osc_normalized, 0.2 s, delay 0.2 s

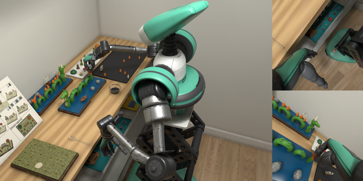R 573 -185 92, 6 -3 -100, 100 -5 6, 0, tips 15 39 124, 23 52 125, 7 54 125, -10 43 56, -22 42 51. L 181 268 -28, -61 10 -78, -74 26 61, 96, tips 15 12 123, 21 -106 124, 4 -106 125, -13 -107 122, -28 -104 102. Base. Camera -190 1032 1035, 27 -74 -62, -94 -35 1

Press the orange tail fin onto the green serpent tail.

[0.002, 0.003, 0.000, 0.000, 0.000, 0.000, 0.88, 0.001, -0.017, 0.001, -0.002, 0.011, 0.001, 0.001, 0.010, 0.001, 0.000, 0.000, 0.000, 0.000, 0.000, 0.000, 0.000, 0.000, 0.000, 0.000, 0.000, 0.000, -1.00, 0.000, 0.000, 0.000, 0.000, 0.000, 0.000, 0.000, 0.000, 0.000, 0.000, 0.000, 0.000, 0.000, 0.000, 0.000, 0.000, 0.000, 0.000]
